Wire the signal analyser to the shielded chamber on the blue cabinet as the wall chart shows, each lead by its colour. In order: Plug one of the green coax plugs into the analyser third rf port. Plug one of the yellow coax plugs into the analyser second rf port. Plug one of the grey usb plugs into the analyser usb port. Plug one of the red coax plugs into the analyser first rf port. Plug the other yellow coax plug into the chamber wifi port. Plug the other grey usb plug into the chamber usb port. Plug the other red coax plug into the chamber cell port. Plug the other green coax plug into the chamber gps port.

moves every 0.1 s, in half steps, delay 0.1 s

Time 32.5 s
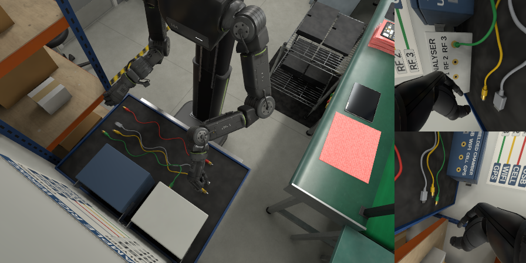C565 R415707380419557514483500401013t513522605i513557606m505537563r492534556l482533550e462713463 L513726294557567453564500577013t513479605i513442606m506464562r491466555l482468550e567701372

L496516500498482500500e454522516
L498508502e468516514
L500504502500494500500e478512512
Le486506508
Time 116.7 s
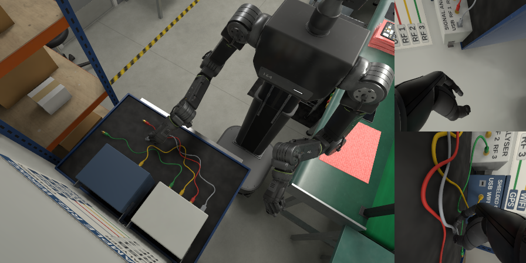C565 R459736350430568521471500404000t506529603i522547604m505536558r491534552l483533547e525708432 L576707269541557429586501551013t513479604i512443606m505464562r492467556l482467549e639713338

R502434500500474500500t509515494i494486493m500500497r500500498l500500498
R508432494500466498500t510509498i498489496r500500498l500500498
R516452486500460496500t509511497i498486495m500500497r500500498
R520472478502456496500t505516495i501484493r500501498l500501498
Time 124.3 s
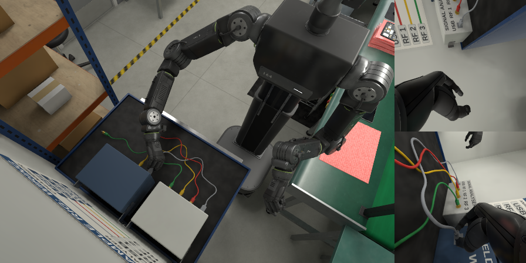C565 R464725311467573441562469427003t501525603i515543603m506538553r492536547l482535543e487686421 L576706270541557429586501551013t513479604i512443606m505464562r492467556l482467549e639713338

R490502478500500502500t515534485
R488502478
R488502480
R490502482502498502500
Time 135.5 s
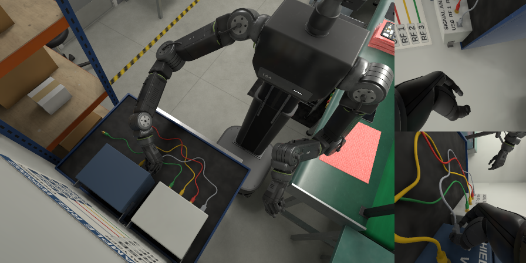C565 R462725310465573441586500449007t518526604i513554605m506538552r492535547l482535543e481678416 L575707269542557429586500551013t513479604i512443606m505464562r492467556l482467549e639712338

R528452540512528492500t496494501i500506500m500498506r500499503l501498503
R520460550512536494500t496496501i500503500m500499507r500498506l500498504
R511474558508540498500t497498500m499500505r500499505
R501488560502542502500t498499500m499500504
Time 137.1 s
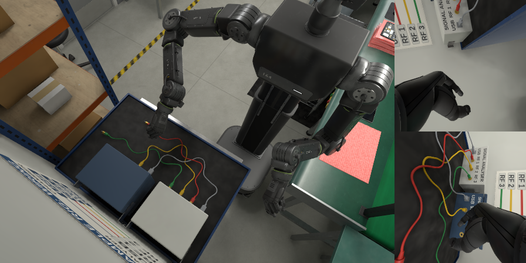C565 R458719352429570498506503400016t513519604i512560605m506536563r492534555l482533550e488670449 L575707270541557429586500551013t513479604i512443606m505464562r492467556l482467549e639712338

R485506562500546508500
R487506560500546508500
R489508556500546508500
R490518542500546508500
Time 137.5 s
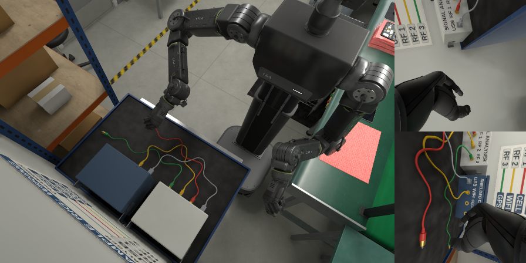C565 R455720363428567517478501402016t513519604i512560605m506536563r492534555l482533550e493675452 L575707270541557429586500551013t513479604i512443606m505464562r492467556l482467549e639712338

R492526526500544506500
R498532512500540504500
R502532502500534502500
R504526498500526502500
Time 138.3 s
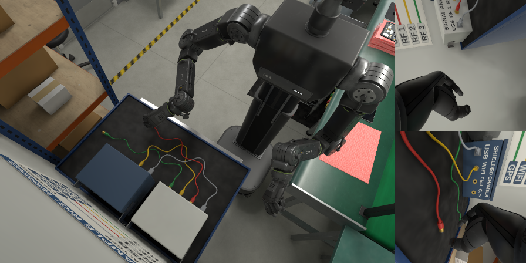C565 R454728368436565541445499417016t513519604i512560605m506536563r492534555l482533550e503692444 L575707269541557429586500551013t513479604i512443606m505464562r492467556l482467549e639713338

hold
hold
R502518496t499502500i500497500e518516494
R502536494500498500500t500507499i501493499m500500499e532528490
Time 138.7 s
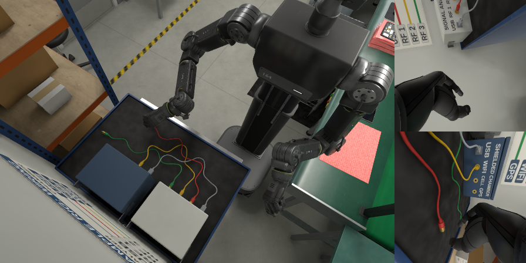C565 R454728368437565542444500417016t513519604i512560605m506536563r492534555l482533550e505693443 L575707270541557429586500551013t513479604i512443606m505464562r492467556l482467549e639712338

R502544496t500502500i500498500m500501500e532528490
R502540496
R502530498
R502522500
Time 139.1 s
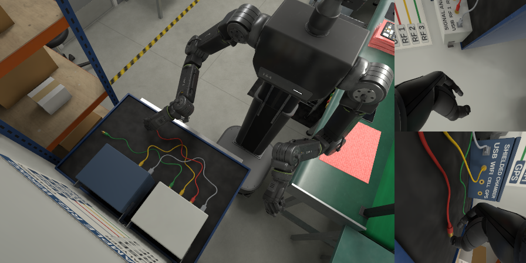C565 R453736367436565542445500417012t513522604i513557605m506537562r492534555l482533550e509697441 L576707269541557429586501551013t513479604i512443606m505464562r492467556l482467549e639713338

R502512500
hold
R502500500
hold
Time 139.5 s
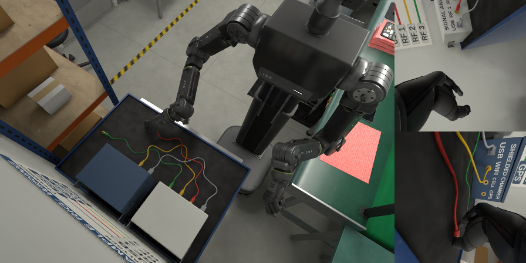C565 R453738367436565542445500416013t512522604i513557605m506537562r492534555l482533550e510698441 L576707270541557429586501551013t513479604i512443606m505464562r492467556l482467549e639713338

hold
Rt500504500i500495500
hold
Rt501505500i501494500
Rt501504500i501494500
Rt500504500i501494500
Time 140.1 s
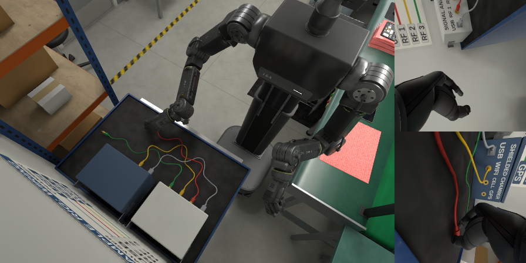C565 R453738367436565542445500416006t512526605i513552606m506537562r492534555l482533550e510698441 L575707269541557429586500551013t513479604i512443606m505464562r492467556l482467549e639713338

Rt500504500i501493500
Rt500503499i501494498
Rt501510496i502488495m500500498r500500499l500500499
Rt502517493i503482491m500500497r500500497l501500498
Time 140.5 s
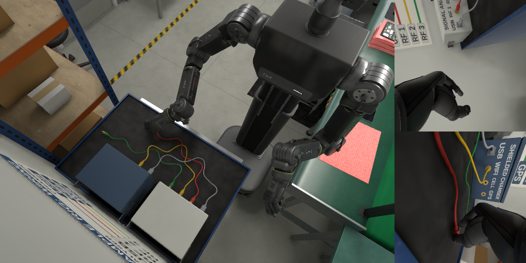C565 R453738367436565542445500416003t512527605i513549606m506537562r492534555l482533550e510698441 L576707269541557429586501551013t513479604i512443606m505464562r492467556l482467549e639713338

Rt503520492i504480491
R502494502500496500500t502516494i503484493m500500497l501500498
R502484504500490500500t502514495i503486494r500500498l500500498
R502470502500480500500t501512496i502488495m500500497r500500498l500500498
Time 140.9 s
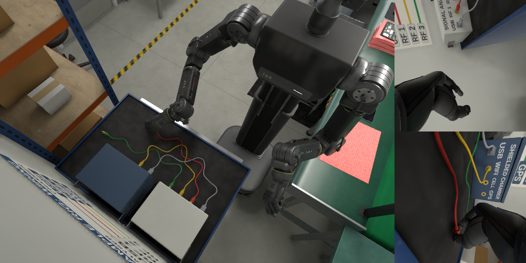C565 R453738367436565541446500416002t513529604i513548605m506537559r492534553l483533547e509697442 L575707269541557429586500551013t513479604i512443606m505464562r492467556l482467549e639713338

R502458500500472500500t501508498i501491498r500500498l500500498
R502458494500464498500i501491497m500500497r500500498
R502466484500458496500t501509497i502490496r500500498l500501498
R502478476500456494500t501510497i502490496m500500498r500501498
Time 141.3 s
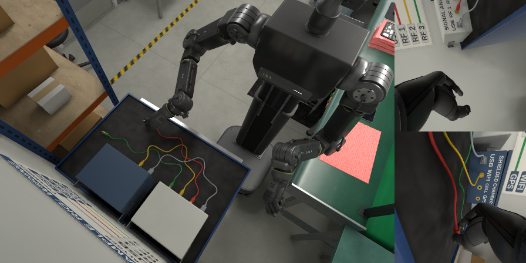C565 R453731366430565529462500407003t513528604i513548606m506537555r492534550l482533545e503689449 L575707270541557429586501551013t513479604i512443606m505464562r492467556l482467549e639713338

R502484472500456492500t501512496i502489496m500500498
R502486470502456492500t502514495i502487495r500501499l500501499
R500488470502454492500t502516494i502485494r500501499
R500488468502454492500t502517494i503483493
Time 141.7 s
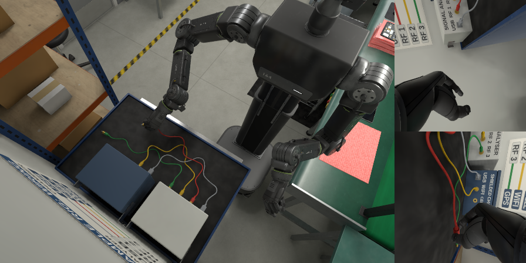C565 R453729360427568510488503401002t513528604i514549605m506537553r492535548l482534543e495679451 L575707269541557429586500551013t513479604i512443606m505464562r492467556l482467549e639713338

R500488470502454492500t502519493i503481492
R500488470502456490500m500501499r499501499
R498488468500456490500t505517493i496481491
R498488468502456490500t508516494
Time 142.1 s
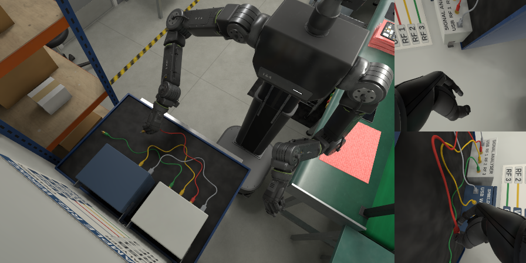C565 R453727354431572492516504401000t509531603i518548606m506538553r491536547l482535543e487668449 L575707270541557429586501551013t513479604i512443606m505464562r492467556l482467549e639713338

R498488470502454490500t510517494i500481491
R498488472502456490500
R496488474502458490500i503482492
R494488476502462492500t501519492
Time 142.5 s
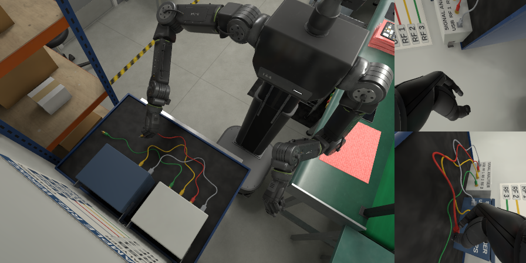C565 R453726348440576475543504410002t517529604i513548605m506538552r491536547l482535543e479657444 L575707270541557429586500551013t513479604i512443606m505464562r492467556l482467549e639713338

R492488476502464494500
R494488474500464494500
R496488468498460494500
R496490462494458496500t497518493
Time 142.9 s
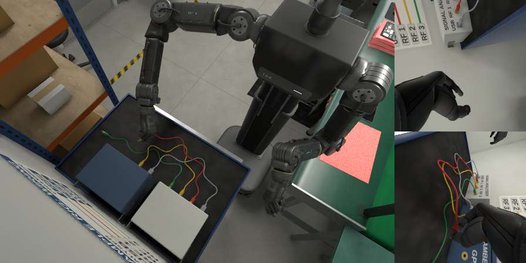C565 R451725343450578464562503421002t518529604i514548605m506538552r491536547l482535543e477656439 L575707270541557429586501551013t513479604i512443606m505464562r492467556l482467549e639713338

R492494460488460502500
R486500462482464510500
R482504466478470514500
R484508472478476514500t499513495i502485494
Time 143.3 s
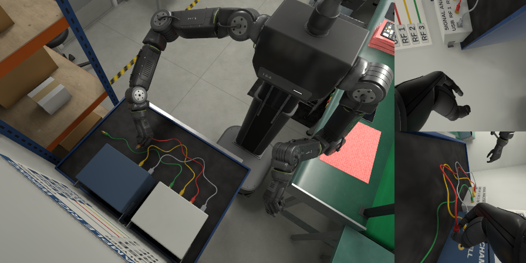C565 R449724336459574447579499438002t515529604i514549605m506538552r491536547l482535543e477664433 L575707269541557429586500551013t513479604i512443606m505464562r492467556l482467549e639713338

R488506478482482512500t499508498i501491497
R492504484488486510500
R496502490492492508500
R498500496
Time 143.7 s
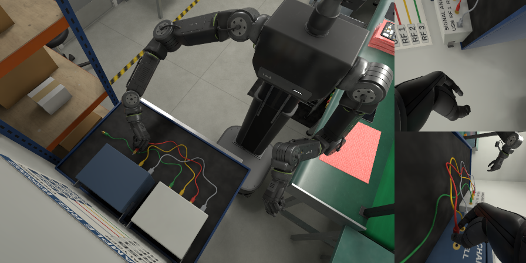C565 R446725331461566436585499448003t514528605i513549605m506538552r491536547l482535543e479670429 L575707270541557429586500551013t513479604i512443606m505464562r492467556l482467549e639713338

hold
hold
hold
hold
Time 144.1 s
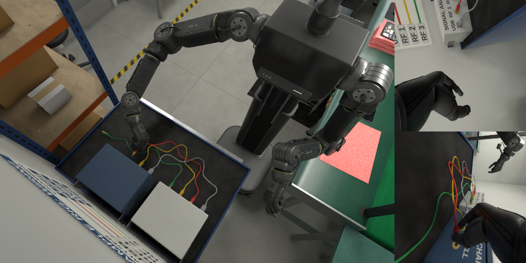C565 R446725331460564434586500448003t514528605i513549605m506538552r491536547l482535543e479671429 L575707270541557429586500551013t513479604i512443606m505464562r492467556l482467549e639713338

R502498500t500510497
R500500496502500500500t500512496i502489496
R500502492t500513496i502488496
R498500490
R496498490
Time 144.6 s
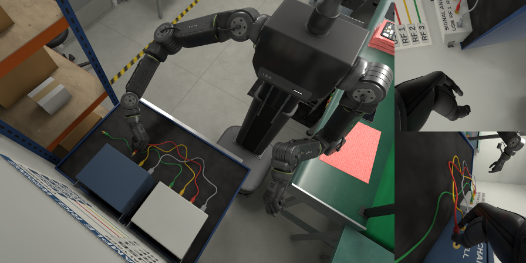C565 R445726330461565435586500448002t514528605i513549606m506538552r491536547l482535543e479671428 L575707270541557429586500551013t513479604i512443606m505464562r492467556l482467549e639713338

R496498490
R496498490
R496498490
R496498490e496498484
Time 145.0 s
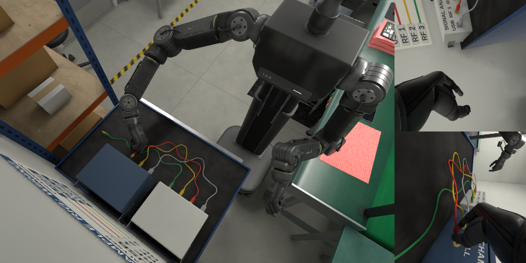C565 R444726328461565435586500448002t513529604i513549606m506538552r491536547l482535543e479672425 L575707270541557429586500551013t513479604i512443606m505464562r492467556l482467549e639713338

R498498492
R500498494
R500498496
R500498496
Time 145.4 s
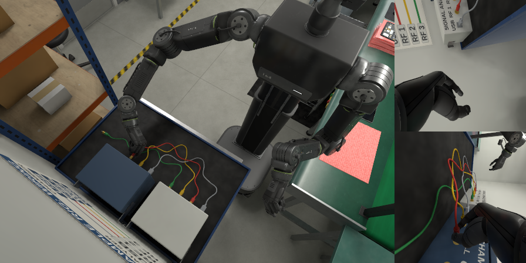C565 R443726327461565435586500448002t513529604i513549606m506538552r491536547l482535543e478672424 L575707270541557429586500551013t513479604i512443606m505464562r492467556l482467549e639713338

R500498494
R500498494
R498496494
R498496494
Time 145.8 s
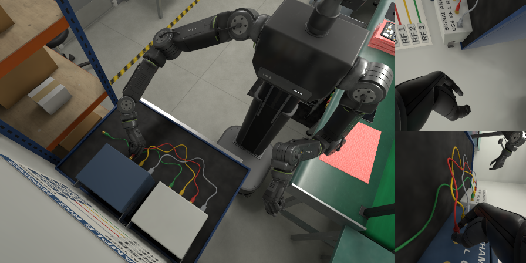C565 R443726326461565435586500448002t513529604i513549606m506538552r491536547l482535543e478672422 L575707270541557429586500551013t513479604i512443606m505464562r492467556l482467549e639713338

R498498494t500513495i503485494
R502500502t500517493i504482492
hold
Ri503483493
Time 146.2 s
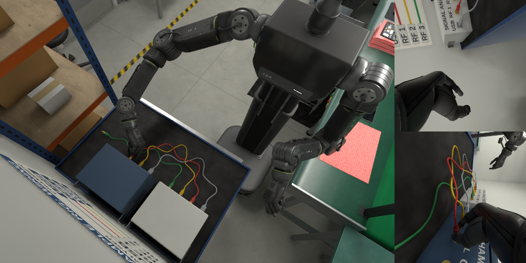C565 R442726326461565435586500448002t513529604i513548605m506538552r491536547l482535543e478672422 L575707270541557429586501551013t513479604i512443606m505464562r492467556l482467549e639713338

hold
hold
hold
R504498496t502518493i499480491
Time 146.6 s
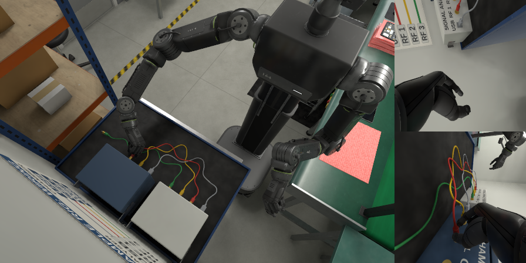C565 R442726326460565435585500448001t512530604i518549606m506538552r491536547l482535543e478672422 L575707270541557429586500551013t513479604i512443606m505464562r492467556l482467549e639713338

R502498492t503521491i499477489
R498498490t504523490i502475487
R496498490t504524489i504474486
hold
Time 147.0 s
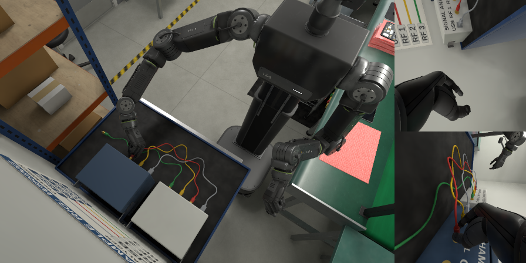C565 R442726325461565435586500448001t514530604i513549606m506538552r491536547l482535543e478673421 L576707270541557429586501551013t513479604i512443606m505464562r492467556l482467549e639713338

Rt502524489i505474487
hold
hold
hold
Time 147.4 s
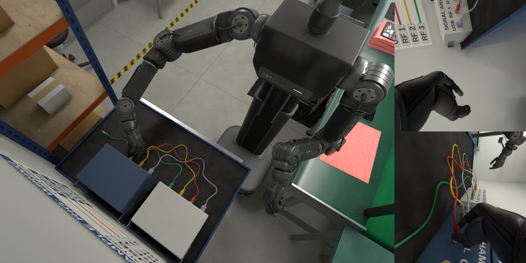C565 R442726325461565435586500448001t515530604i514549606m506538552r491536547l482535543e478673421 L575707270541557429586501551013t513479604i512443606m505464562r492467556l482467549e639713338

R498498496500496500500
R496496496500490500500
R492496496500486502500
R492496494500484502500
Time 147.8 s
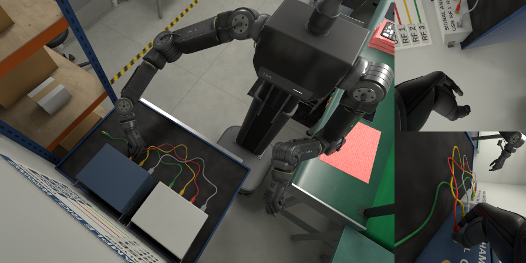C565 R442726325464565433588500453001t515530604i514549606m506538552r491536547l482535543e478673419 L576707270541557429586501551013t513479604i512443606m505464562r492467556l482467549e639713338

R492498492498486502500
R492498490498490500500
R492498488
R492498486500498500500
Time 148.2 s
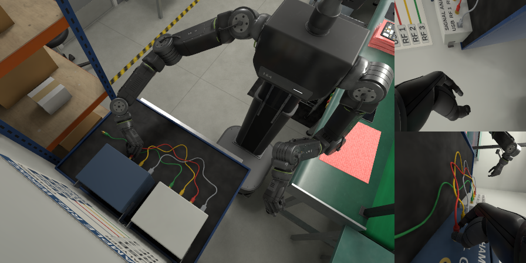C565 R441726325469565431591500459001t515530604i514549606m506538552r491536547l482535543e478674415 L576707270541557429586501551013t513479604i512443606m505464562r492467556l482467549e639713338

R492498484
R490498482t499524489i505473486
hold
hold
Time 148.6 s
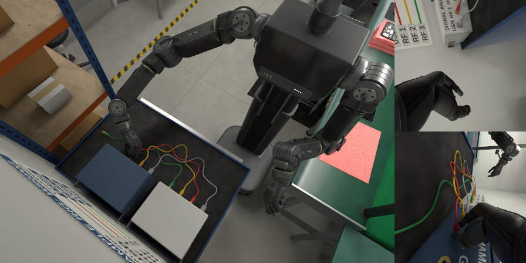C565 R440726323470565431592500460000t516531603i514549606m506538552r491536547l482535543e478674413 L576707270541557429586501551013t513479604i512443606m505464562r492467556l482467549e639713338

hold
Rt497523490
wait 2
R498500496t498512496i502485495
R504500504t500500499i500499500
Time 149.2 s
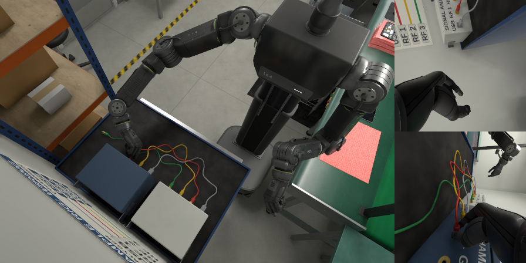C565 R440726324469565431591500460001t516531604i513550606m506538552r491536547l482535543e478674414 L576707270541557429586501551013t513479604i512443606m505464562r492467556l482467549e639713338

R504500504t500499500i500501500
R504498504t500498500i500501500
R506490506504504498500i500501499
R510482512508508496500t500498500i500502499
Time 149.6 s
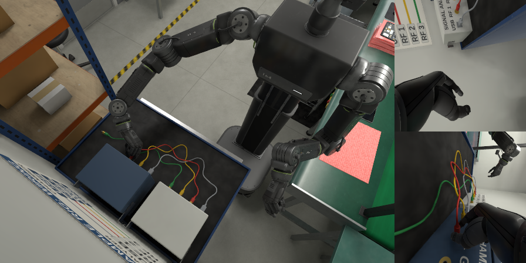C565 R440726324469565431591500459004t516528604i513552606m506538552r491536547l482535543e478673416 L575707269542557429586500551013t513479604i512443606m505464562r492467556l482467549e639713338

R516472520514514494500t499494500i500506499m500499504r500500501l500500502
R520464526520518490500t498494501m500500504r500498505l500499503
R522460532524524488500t498496501i500503500m500498506r500499504l501498503
R518460534524528488500t498498500m499499506l501499504
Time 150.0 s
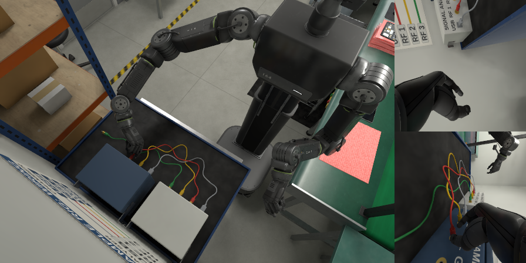C565 R443721328466573440587500451012t515523604i513558605m506538556r491535550l482534545e476667423 L575707270541557429586501551013t513479604i512443606m505464562r492467556l482467549e639713338

R504472536516534492500r500500502l500500503
R488484536508538498500m500500502
R476496536500542504500m500500502r500500502
R470500534498542508500l501500501
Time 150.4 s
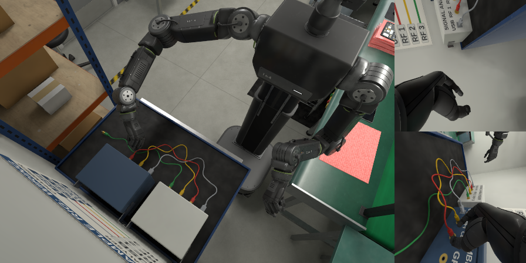C565 R442718334458579456575502433012t513522604i513558605m505536561r491534553l482533549e475660431 L575707269541557429586500551013t513479604i512443606m505464562r492467556l482467549e639713338

R468502536496542508500r500500502
R468502536498542508500
R470502534498542508500
R470502532496542508500r500499501
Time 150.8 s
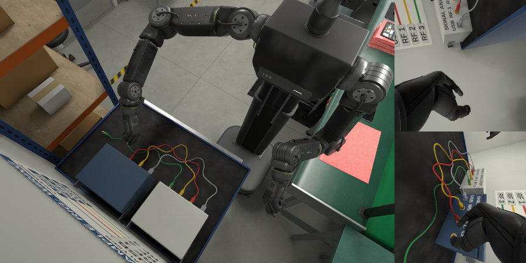C565 R436718341444576468554504416012t513522604i513558605m505536562r491534555l482533549e475655437 L575707270541557429586500551013t513479604i512443606m505464562r492467556l482467549e639713338

R470502532496542508500
R470502532496542508500
R468500532496542510500e506506512
R466500532496544510500
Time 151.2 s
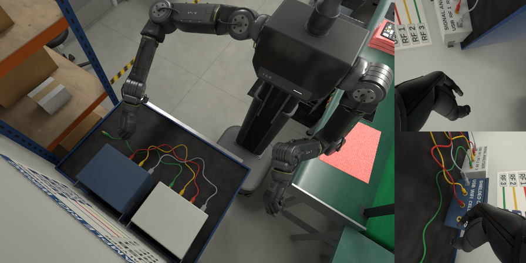C565 R430719347434573482531505405012t513522604i513558605m505536562r491534556l482533550e476654439 L575707270541557429586500551013t513479604i512443606m505464562r492467556l482467549e639713338

R466500532496544510500
R466502532496544510500
R464502534496544510500
R464500534496544510500
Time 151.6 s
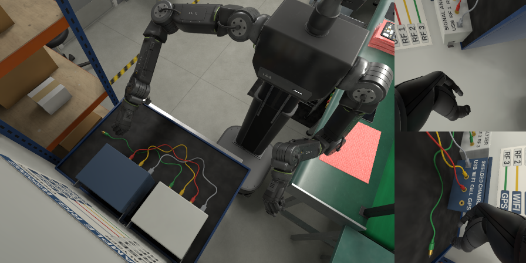C565 R423720354428569499506504400012t513522604i513558605m505536562r491534556l482533550e478658441 L575707270541557429586500551013t513479604i512443606m505464562r492467556l482467549e639713338

R464500534498546510500
R464502534498546510500
R466506530498544510500
R466508520498544508500
